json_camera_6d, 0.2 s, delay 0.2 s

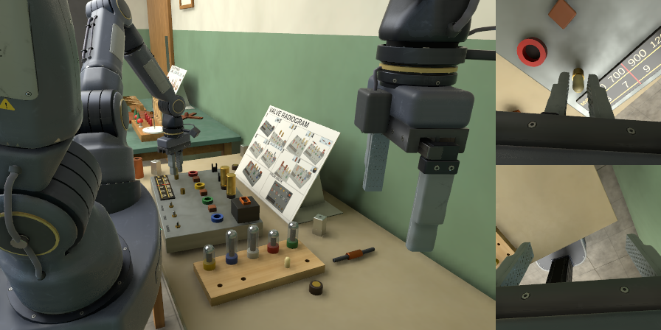R 146 39 363, -1 93 36, 1 36 -93, 110. L -245 16 1236, -1 94 35, -54 29 -79, 21. Base. Camera 538, 1 -94 -35
{"right": {"position": [0.146, 0.039, 0.363], "rotation": [1.000, 0.005, 0.013, 0.011, 0.357, -0.934], "gripper": 0.110}, "left": {"position": [-0.245, 0.016, 1.236], "rotation": [0.840, 0.197, -0.506, -0.543, 0.291, -0.788], "gripper": 0.021}, "base": [0.000, 0.000, 0.000]}

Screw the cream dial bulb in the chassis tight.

{"right": {"position": [0.146, 0.040, 0.363], "rotation": [1.000, 0.005, 0.013, 0.010, 0.358, -0.934], "gripper": 0.110}, "left": {"position": [-0.244, 0.016, 1.236], "rotation": [0.920, -0.132, 0.368, 0.391, 0.326, -0.861], "gripper": 0.020}, "base": [0.000, 0.000, 0.000]}
